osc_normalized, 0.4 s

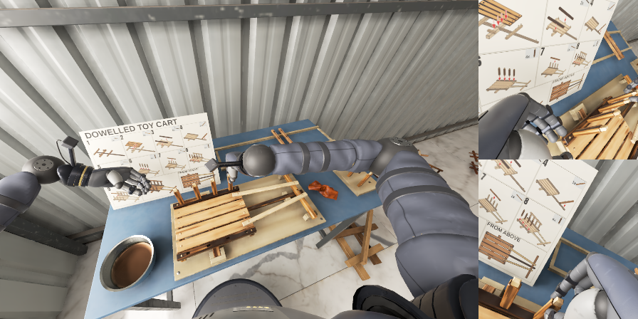R 470 -15 138, 1 18 -98, 99 14 4, 4, tips 15 33 124, 16 57 126, 6 45 63, -10 43 56, -22 42 51. L 442 263 152, -49 -77 -41, -84 29 47, 20, tips 15 -29 124, 21 -64 126, 4 -64 125, -12 -65 122, -28 -67 110. Base. Camera 130 -9 582, 68 -8 -73, -11 -99 0

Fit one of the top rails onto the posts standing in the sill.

[0.000, 0.000, 0.000, 0.000, 0.000, 0.000, 0.80, -0.001, -0.012, 0.000, -0.001, 0.033, 0.000, 0.001, -0.004, 0.039, 0.001, -0.019, 0.051, -0.002, -0.008, 0.024, 0.000, 0.000, 0.000, 0.000, 0.000, 0.000, 0.58, 0.000, 0.000, 0.000, 0.000, 0.000, 0.000, 0.000, 0.000, 0.000, 0.000, 0.000, 0.000, 0.000, 0.000, 0.000, 0.000, 0.000, 0.000]
